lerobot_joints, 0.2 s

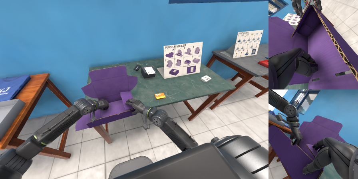R joints -14 26 -17 127 36 -29 -5, 425 -80 861, 44 47 -77, 70 36 62, 65, tips 12 3 106, 16 81 106, 3 81 105, -10 79 102, -23 78 90. L joints 41 39 -62 102 49 -51 -18, 512 89 795, 25 10 -96, -39 92 -1, 0, tips 13 -33 104, 16 -44 104, 3 -43 105, -11 -42 101, -23 -43 91. Torso joints 704. Base. Camera 125 -23 1373, 65 -18 -74, -27 -96 0
{"right_j1.pos": -13.6, "right_j2.pos": 26.3, "right_j3.pos": -16.8, "right_j4.pos": 127.5, "right_j5.pos": 36.3, "right_j6.pos": -29.5, "right_j7.pos": -5.4, "right_grip.pos": 81, "right_thumb_x.pos": 12.1, "right_thumb_y.pos": 2.7, "right_thumb_z.pos": 106.3, "right_index_x.pos": 16.5, "right_index_y.pos": 80.6, "right_index_z.pos": 106.5, "right_middle_x.pos": 3.2, "right_middle_y.pos": 80.6, "right_middle_z.pos": 105.4, "right_ring_x.pos": -10.5, "right_ring_y.pos": 79.2, "right_ring_z.pos": 102.2, "right_little_x.pos": -22.8, "right_little_y.pos": 78.2, "right_little_z.pos": 90.5, "left_j1.pos": 40.9, "left_j2.pos": 39.1, "left_j3.pos": -61.5, "left_j4.pos": 101.7, "left_j5.pos": 49.1, "left_j6.pos": -50.9, "left_j7.pos": -17.8, "left_grip.pos": 0, "left_thumb_x.pos": 12.6, "left_thumb_y.pos": -33.2, "left_thumb_z.pos": 103.9, "left_index_x.pos": 16.2, "left_index_y.pos": -43.8, "left_index_z.pos": 103.9, "left_middle_x.pos": 3.0, "left_middle_y.pos": -42.6, "left_middle_z.pos": 105.1, "left_ring_x.pos": -10.7, "left_ring_y.pos": -41.7, "left_ring_z.pos": 101.1, "left_little_x.pos": -23.0, "left_little_y.pos": -42.7, "left_little_z.pos": 91.0, "t1.pos": 703.7, "forward.pos": 0.0, "left.pos": 0.0, "turn_left.pos": 0.0}

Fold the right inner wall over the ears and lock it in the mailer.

{"right_j1.pos": -5.9, "right_j2.pos": 34.8, "right_j3.pos": -20.1, "right_j4.pos": 126.9, "right_j5.pos": 43.0, "right_j6.pos": -38.3, "right_j7.pos": -6.1, "right_grip.pos": 77, "right_thumb_x.pos": 12.8, "right_thumb_y.pos": 5.1, "right_thumb_z.pos": 105.6, "right_index_x.pos": 17.2, "right_index_y.pos": 78.9, "right_index_z.pos": 106.7, "right_middle_x.pos": 3.2, "right_middle_y.pos": 79.5, "right_middle_z.pos": 105.2, "right_ring_x.pos": -10.5, "right_ring_y.pos": 78.1, "right_ring_z.pos": 102.2, "right_little_x.pos": -23.2, "right_little_y.pos": 78.9, "right_little_z.pos": 89.9, "left_j1.pos": 40.4, "left_j2.pos": 38.8, "left_j3.pos": -62.0, "left_j4.pos": 100.1, "left_j5.pos": 49.2, "left_j6.pos": -50.1, "left_j7.pos": -18.6, "left_grip.pos": 0, "left_thumb_x.pos": 14.6, "left_thumb_y.pos": -52.4, "left_thumb_z.pos": 95.1, "left_index_x.pos": 16.2, "left_index_y.pos": -34.1, "left_index_z.pos": 100.4, "left_middle_x.pos": 3.7, "left_middle_y.pos": -37.2, "left_middle_z.pos": 102.4, "left_ring_x.pos": -10.5, "left_ring_y.pos": -40.9, "left_ring_z.pos": 100.7, "left_little_x.pos": -22.9, "left_little_y.pos": -41.8, "left_little_z.pos": 91.3, "t1.pos": 702.7, "forward.pos": 0.1, "left.pos": -0.1, "turn_left.pos": 0.0}
